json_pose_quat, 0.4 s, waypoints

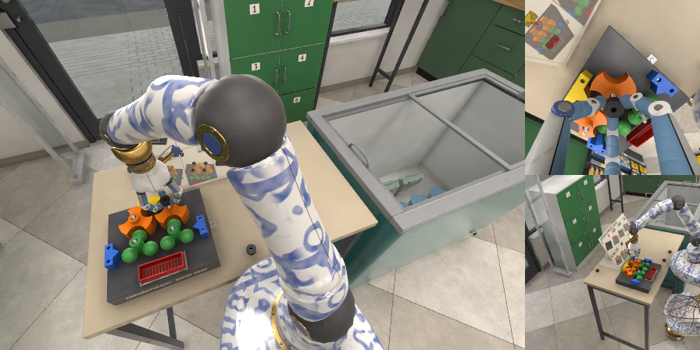R 445 248 134, 0 -1 -100, -99 -14 0, 22, tips 0 -18 145, 18 10 146, -16 9 145. Base. Head -21 51. Camera 11 124 692, 59 -22 -78, -35 -94 0
{"arm": {"position": [0.445, 0.248, 0.134], "rotation": [0.002, 0.755, -0.656, 0.004], "gripper": 0.022, "thumb": [0.000, -0.018, 0.145], "index": [0.018, 0.010, 0.146], "middle": [-0.016, 0.009, 0.145]}, "base": [0.000, 0.000, 0.000], "head": [-0.359, 0.890]}

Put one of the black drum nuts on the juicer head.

{"arm": {"position": [0.445, 0.248, 0.121], "rotation": [0.003, 0.755, -0.656, 0.004], "gripper": 0.007, "thumb": [0.000, -0.001, 0.135], "index": [-0.007, -0.005, 0.130], "middle": [0.008, -0.002, 0.130]}}
